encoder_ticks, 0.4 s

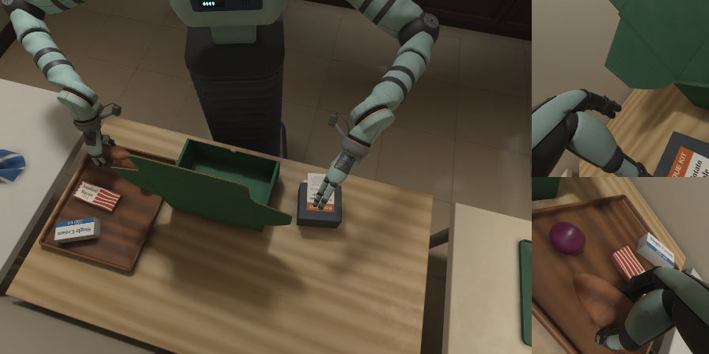R joints 11 79 -32 118 67 -71 77, 370 -385 75, -20 4 -98, 96 -19 -21, 39, tips 13 13 105, 18 64 105, 3 65 105. L joints 43 63 -41 99 79 -47 22, 555 239 195, 22 -14 -97, -82 51 -26, 81, tips 13 10 103, 20 -89 104, 5 -89 105. Torso joints 349. Base. Camera 818 98 903, -39 -1 -92, 2 100 -2
2172,2947,1686,3389,2808,1245,2920,39,13,13,105,18,64,105,3,65,105,2540,2770,1578,3177,2943,1511,2294,81,13,10,103,20,-89,104,5,-89,105,349,0,0,2048

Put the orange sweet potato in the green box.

2228,2977,1696,3439,2888,1170,2970,25,14,26,103,17,53,103,3,60,104,2540,2770,1578,3177,2943,1510,2294,81,13,10,103,20,-89,104,5,-90,105,349,0,0,2048
